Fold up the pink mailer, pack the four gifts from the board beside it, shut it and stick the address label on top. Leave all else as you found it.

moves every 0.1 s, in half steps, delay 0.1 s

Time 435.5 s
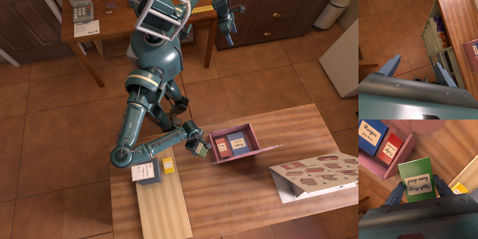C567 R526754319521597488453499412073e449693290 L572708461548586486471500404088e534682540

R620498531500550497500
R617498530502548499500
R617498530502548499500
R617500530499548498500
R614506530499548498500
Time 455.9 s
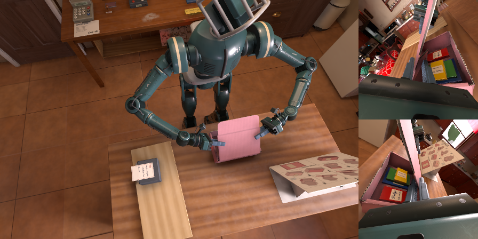C567 R556746322597526498518428433007e441725365 L595746331418526450482572567030e672723427

L563472534502500499536e523460547
L560466519517494486500
L539466497532486470500
L524462478539480462500
L521462471541478461500
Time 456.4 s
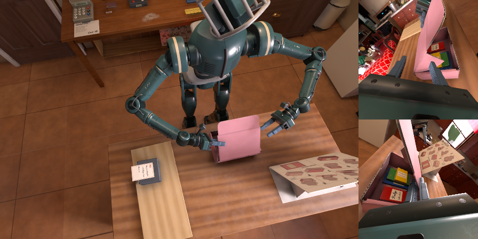C567 R556746322597526498518428433007e441725365 L607739334426546450487563577064e677711432

L515462470543476460506
L508462470546474455500
L483466480546476455500
L447474494543478460500
R500502500498500501500 L417484507538478463500
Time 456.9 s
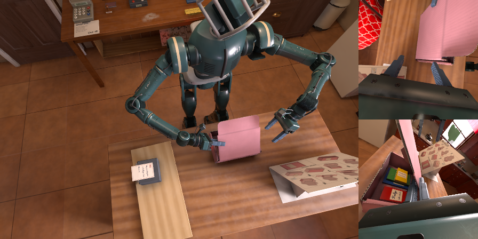C567 R556746322597526498518428433007e441725365 L607729328462586465487533594072e673697410

L403490515536480465500e412444383
L398490518537482466500
L396488519537482466500
L413498522529484472500
L451516527513492484500
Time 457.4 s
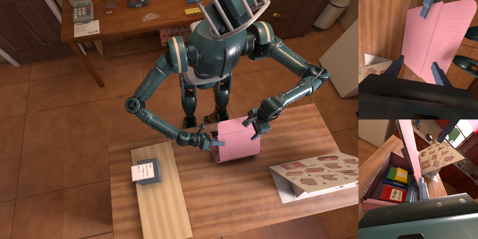C567 R556746322597526498518428433007e441725365 L581725331497600492476507597072e648684380

L484532529501498494500
L494542526497500500500
L495548521496500501500
L495554518493500500500
L498554511490500497500
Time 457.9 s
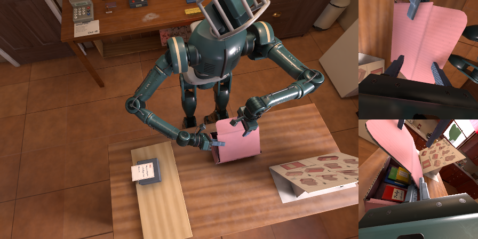C567 R556747322596527498519428433008e441725365 L576734338502600493474507596072e642685376

L501550494490502497500e503514500
L505546482489502498495
R498496501500500497500 L507540478488500496500
R499502506494500495500 L506538481488500496500
R498510511484500494500 L505540487490500497500
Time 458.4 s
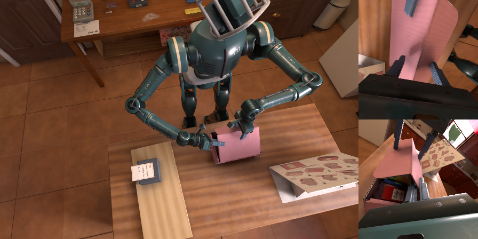C567 R556747322596526497518427434008e441725365 L577745336504599484474517595067e643689376

R496518515475500493500e493524525 L504542492487500495500
R495524518469498490500e495532531 L502542499478500493497
R495524518466498490500 L499542506470500492496
R497526517466500490500 L498538511464500491500
R498520511474500491507 L498530511468500493500
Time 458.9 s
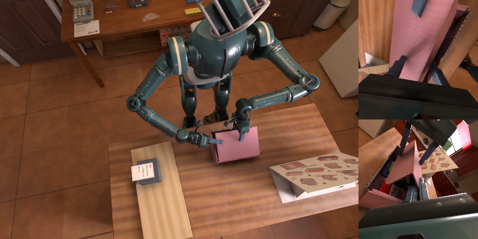C567 R555752326598518492512411456007e440732371 L577755336510593465476537590064e643693376

R499510506488500496500
R500504500497500500500
R500502500 L500504500500500500500
R496502501500500500506e501510509 L500506500506500501505
R487500502499500498500 L498506501515500504500
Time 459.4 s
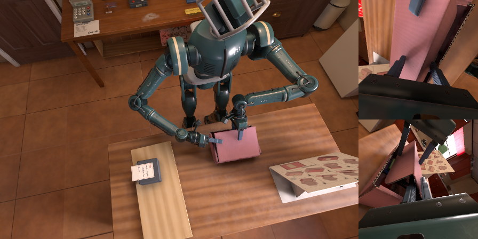C567 R555754327598514490510407464019e441737376 L577757337512588455477547585065e643695376

R472498505496500498500 L500504503525500507503
R450496506496500498500e480508544 L499500508530500508500
R436492506e476508553 L498500514531500510500
R429488506503500500500e471498550 L494504519531500510500
R442488504506500501500 L493510522529502509500
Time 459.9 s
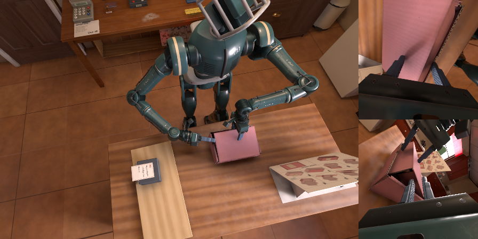C567 R543753328599513490509406466020e437739385 L576757339507597477474524594068e643695376

R470494502 L496516515526502509500
L499524508525500507500
L498532504521500505505
L500530503515500504500
hold
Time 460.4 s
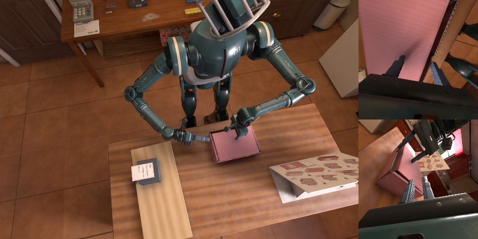C567 R537752328599514490509407464020e433738389 L575763342501600498474502597072e642699376

L500504500503500500497
L500502500
L500502500
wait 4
R504476488505498514510 L510456503498498501460e513470505
R505454477510498527500 L521414509497492502460
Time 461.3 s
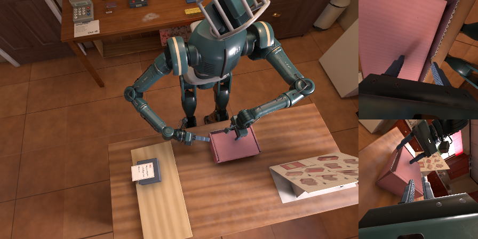C567 R537752328599514490509407464020e433738389 L575764342500600500474500597070e642701376

R502444472510502535500 L539402517490470507461
R498448472509508537500 L555416525484448512500
R494450470508516539500 L568426528479436512500
R488450469507524537500 L576432532479432512500
R483448466503534535500 L579434532479432512500
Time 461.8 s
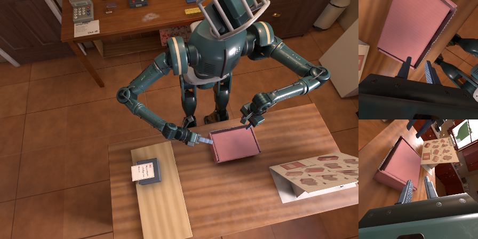C567 R538739321589544488535417456030e430720375 L587742347495599487443508582031e657690387

R476444463497542534500 L582436533479434512500e564476594
R468438461492550530500 L582436533479434512500e558476599
R461434462488556525500 L582434533480434514500
R452426463482562520500 L583434534480434514500
R442420467475566513500 L585434533479434512500
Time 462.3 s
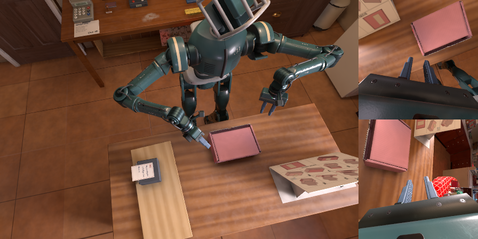C567 R530723312561565455537426444030e431708367 L608724356498594465405510531028e674685413

R429412476466568507500 L586434535479434512500
R426414486462566502500 L577438533481438511500
R452444495474542498500 L548462523489462508500
R483482497492516499500 L516488506497486502500
hold
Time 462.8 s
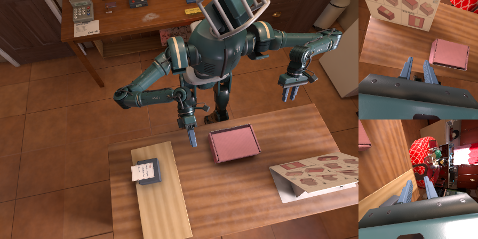C567 R514703306522550416512413451030e434703363 L628708365511586451403499477028e679684435

L500500497
hold
hold
hold
hold
R500502500
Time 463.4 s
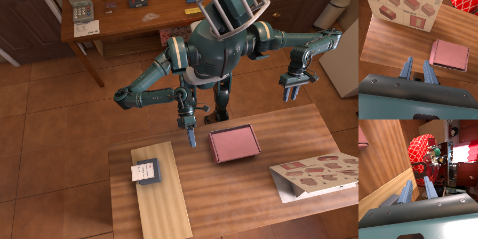C567 R514703306520550416512414451030e434704363 L628708365512587451403500476028e679684435

hold
R500502500
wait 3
B498498500
B494492500
B488484500
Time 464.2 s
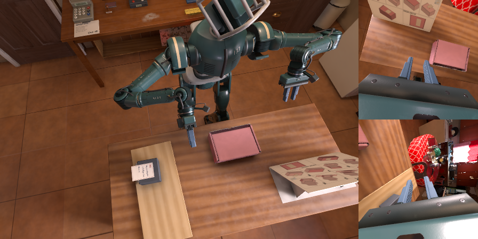C567 R514703306520550416512414451030e434704363 L628708365511587451403500476028e679684435

B483476500
B480471500
B478470500
B479471500
B481474500
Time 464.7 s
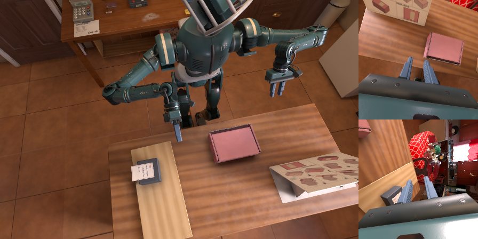C567 R496703313520550416511413451030e416704370 L610708372512587451403500476028e661684442

B486480500
B492489500
hold
hold
hold
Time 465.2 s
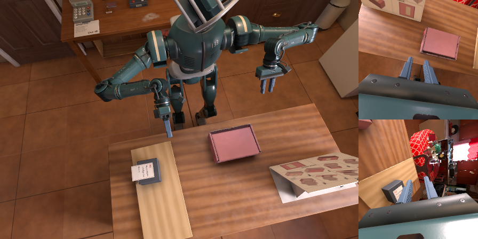C567 R489703316520550416512413451030e409704373 L604708375512587451403500476028e654684445

hold
hold
hold
hold
R464530494
R428558488503502500500
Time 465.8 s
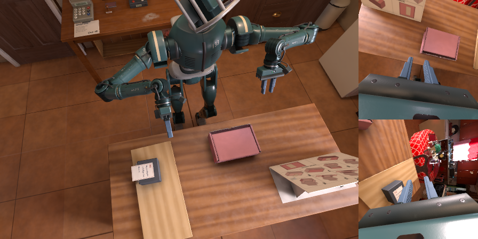C567 R490703316520550416512414451030e410704373 L604708375512587451403500476028e655684445

R411570485
R412570484
R415570484501500502500
R414570485504502502500
R414570485
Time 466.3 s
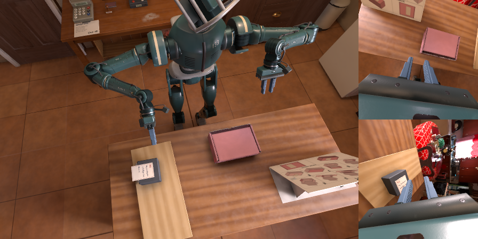C567 R468721312519551416511414450030e394696397 L604708375512587451403500477028e654684445

R415570484
R415570484503500500500
R415570484
R414570485503502500500
R419566486
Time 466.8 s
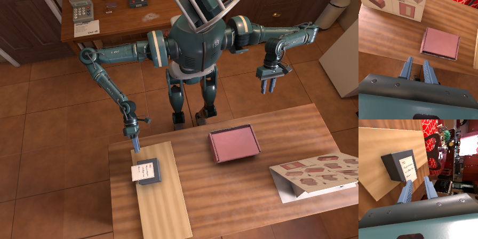C567 R443741307518554417511416448030e390686409 L604708375512587451403500476028e654684445

R450542491
hold
hold
hold
hold
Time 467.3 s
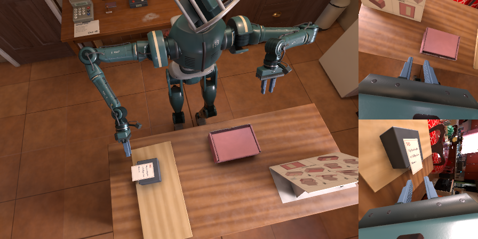C567 R434749305517554418511416447030e390686409 L604708375512587451403500476028e654684445

hold
R500500500
hold
R500498500
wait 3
R500512493492502499500
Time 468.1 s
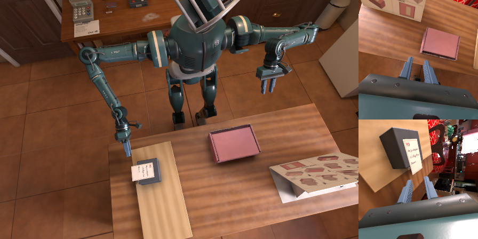C567 R434748305517554418511416447030e390686409 L604708375512587451403500476028e654684445

R501524487483502497500
R501528484478502496500
R502530486475502496500
R505530482472502495500
R507532478471502494500
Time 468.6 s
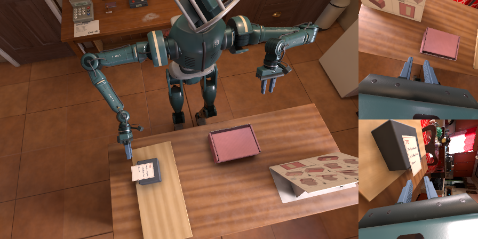C567 R434756301517536408507407465030e391694404 L604708375512587451403500476028e654684445

R509530471470500492500
R510526456471498494500
R510518449475500496488e524544451
R509508454
R507498468497500500470
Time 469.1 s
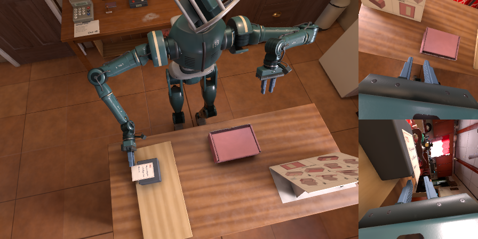C567 R436762292518514403503401486025e396704395 L604708375512587451403500476028e654684445

hold
R500498497500500500500
R500500500
R500498500
R500496500
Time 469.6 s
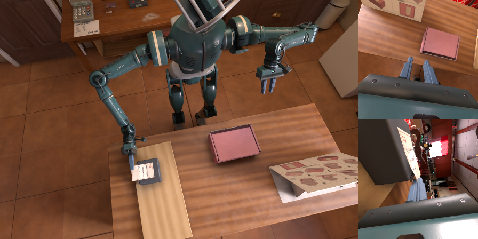C567 R437761289518514403502401486000e397706392 L604708375512587451403500476028e654684445

R498476504
R498442514
R494418526
R494410533504500502500
R492414540510500503500
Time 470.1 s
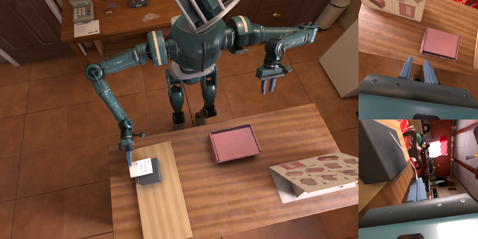C567 R436748293518515403503401486000e394700398 L604708375512587451403500476028e654684445

R491416546514500502500
R493436539514500502500
R499468520
R501494504
hold
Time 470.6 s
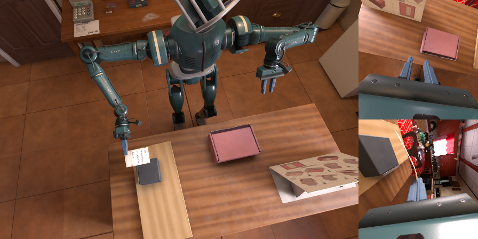C567 R435733301517524404505403476000e390688412 L604708375512587451403500476028e654684445

hold
hold
hold
R563502492502478499500
R626504484503454498500
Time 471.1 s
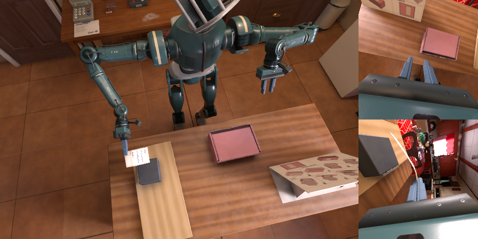C567 R436733301519524405505403477000e390688412 L604708375512587451403500476028e654684445

R653504487503444498500
R651504496503444498500
R651500506502444499500
R652496510500442500500
R651496516498442501500
